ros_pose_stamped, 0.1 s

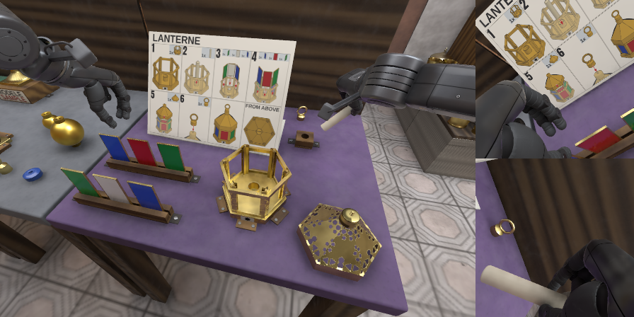R 722 -215 136, 38 -37 -85, 90 34 26, 7, tips 15 31 124, 16 62 126, 6 45 63, -10 43 56, -22 42 50. L 571 326 177, 0 0 -100, -99 14 0, 19, tips 15 -29 125, 24 -64 126, 6 -64 125, -10 -40 66, -21 -39 60. Base. Head 6 32. Camera 191 11 449, 71 10 -70, 11 -99 -2
right_pose: {position: {x: 0.7217, y: -0.2149, z: 0.1357}, orientation: {x: 0.572, y: 0.772, z: -0.037, w: 0.274}}
right_gripper: {position: 0.0073}
right_thumb: {thumb_x: 0.0151, thumb_y: 0.0310, thumb_z: 0.1244}
right_index: {index_x: 0.0160, index_y: 0.0617, index_z: 0.1257}
right_middle: {middle_x: 0.0064, middle_y: 0.0449, middle_z: 0.0627}
right_ring: {ring_x: -0.0100, ring_y: 0.0431, ring_z: 0.0558}
right_little: {little_x: -0.0219, little_y: 0.0419, little_z: 0.0504}
left_pose: {position: {x: 0.5712, y: 0.3259, z: 0.1771}, orientation: {x: 0.657, y: -0.754, z: -0.001, w: 0.001}}
left_gripper: {position: 0.0193}
left_thumb: {thumb_x: 0.0151, thumb_y: -0.0295, thumb_z: 0.1247}
left_index: {index_x: 0.0238, index_y: -0.0636, index_z: 0.1256}
left_middle: {middle_x: 0.0061, middle_y: -0.0640, middle_z: 0.1251}
left_ring: {ring_x: -0.0101, ring_y: -0.0401, ring_z: 0.0659}
left_little: {little_x: -0.0213, little_y: -0.0391, little_z: 0.0596}
base: {forward: 0.0000, left: 0.0000, turn_left: 0.000}
head: {pan: 0.113, tilt: 0.560}

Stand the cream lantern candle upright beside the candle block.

right_pose: {position: {x: 0.7235, y: -0.2158, z: 0.1389}, orientation: {x: 0.530, y: 0.777, z: -0.080, w: 0.332}}
right_gripper: {position: 0.0000}
right_thumb: {thumb_x: 0.0181, thumb_y: 0.0500, thumb_z: 0.1174}
right_index: {index_x: 0.0186, index_y: 0.0433, index_z: 0.1193}
right_middle: {middle_x: 0.0064, middle_y: 0.0449, middle_z: 0.0626}
right_ring: {ring_x: -0.0101, ring_y: 0.0434, ring_z: 0.0557}
right_little: {little_x: -0.0216, little_y: 0.0419, little_z: 0.0503}
left_pose: {position: {x: 0.5710, y: 0.3259, z: 0.1770}, orientation: {x: 0.657, y: -0.754, z: -0.001, w: 0.001}}
left_gripper: {position: 0.0190}
left_thumb: {thumb_x: 0.0152, thumb_y: -0.0293, thumb_z: 0.1248}
left_index: {index_x: 0.0239, index_y: -0.0638, index_z: 0.1257}
left_middle: {middle_x: 0.0062, middle_y: -0.0640, middle_z: 0.1251}
left_ring: {ring_x: -0.0101, ring_y: -0.0402, ring_z: 0.0656}
left_little: {little_x: -0.0210, little_y: -0.0391, little_z: 0.0593}
base: {forward: 0.0001, left: 0.0000, turn_left: 0.000}
head: {pan: 0.114, tilt: 0.562}
